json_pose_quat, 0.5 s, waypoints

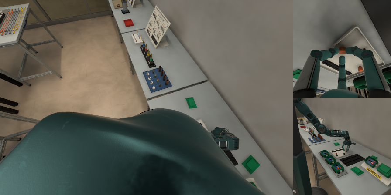R 357 -386 30, 0 17 -99, -87 49 9, 19, tips 0 -19 152, 17 10 152, -13 8 150. Base. Camera 85 26 859, 39 19 -90, 43 -90 0
{"arm": {"position": [0.357, -0.386, 0.030], "rotation": [0.041, -0.501, 0.861, 0.075], "gripper": 0.019, "thumb": [0.000, -0.019, 0.152], "index": [0.017, 0.010, 0.152], "middle": [-0.013, 0.008, 0.150]}, "base": [0.000, 0.000, 0.000]}

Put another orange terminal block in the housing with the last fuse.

{"arm": {"gripper": 0.001, "thumb": [0.000, -0.013, 0.150], "index": [0.010, 0.006, 0.149], "middle": [-0.010, 0.005, 0.149]}}
